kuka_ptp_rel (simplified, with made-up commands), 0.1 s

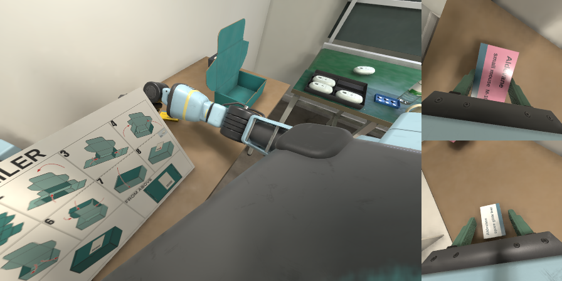R joints 90 9 -50 52 80 -70 -55, 667 -7 16, 10 67 -74, 99 -15 0, 71. L joints 94 31 -50 70 49 -99 57, 662 319 55, 18 11 -98, 55 -84 0, 66. Torso joints 373. Base. Camera 185 -43 466, 48 -35 -80, -59 -81 0

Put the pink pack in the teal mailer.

R: PTP_REL {A1 -0.01, A2 0.03, A3 -0.01, A4 0.08, A5 -0.01, A6 0.00, A7 0.05}
R: GRIP(71.5)
L: PTP_REL {A1 -0.01, A2 0.02, A3 0.01, A4 0.06, A5 0.01, A6 -0.02, A7 0.02}
L: GRIP(59.3)
